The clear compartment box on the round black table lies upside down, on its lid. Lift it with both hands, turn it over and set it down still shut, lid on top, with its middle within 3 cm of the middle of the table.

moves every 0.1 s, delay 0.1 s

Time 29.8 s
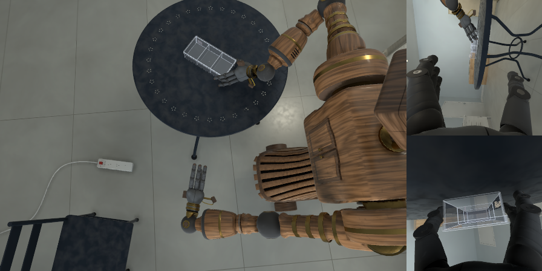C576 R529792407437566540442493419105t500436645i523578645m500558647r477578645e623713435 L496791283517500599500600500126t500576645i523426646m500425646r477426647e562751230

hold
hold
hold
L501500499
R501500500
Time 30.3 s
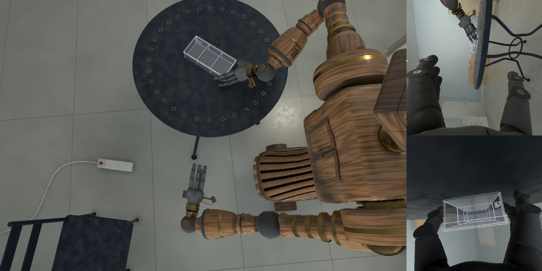C576 R530792408437567540442493419105t500436645i523578645m500558647r477578645e623713435 L496791284517500598500600500126t500576645i523426646m500425646r477426647e562751230

L500500500
L500500500
R499500499 L500500499
Rt500508502
Rt500504501m500493501
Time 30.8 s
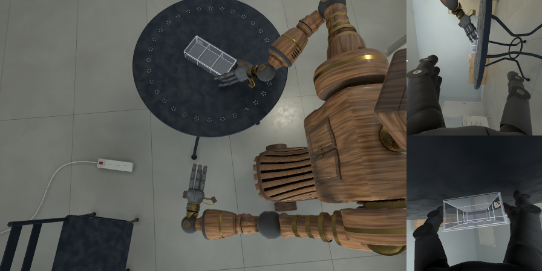C576 R529792407437567540442493419105t500436645i523578645m500558647r477578645e624715434 L496791283517500599500600500126t500576645i523426646m500425646r477426647e562751229

R501500499t500501500m500501500
R502500498t500499500m500502500
R503500498t500498500m500503500
R503497499501500501500t500496501m500504500 L500499501
R501493500502500504500t500493501i500508496m500512500r500508496
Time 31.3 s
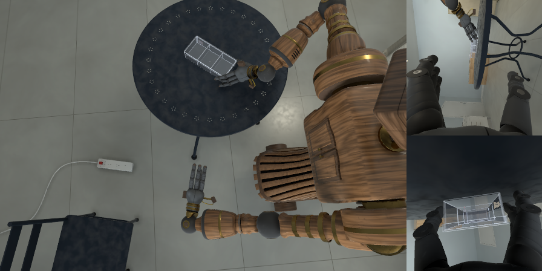C576 R530792406436566540442493419111t500432645i523578645m500561647r477578645e624715434 L496791283517500599500600500126t500576645i523426646m500425646r477426647e562751230

R503486499505500507500t500493500i500514492m500513500r500514492
R507479496508500511500t500494500i500515491m500509500r500515491 L501500500
R508475495510501514500i500513491r500513491 L500500500
R508474496510501515500t500499500i500512491r500512491 L499500500
R506473497510500515500
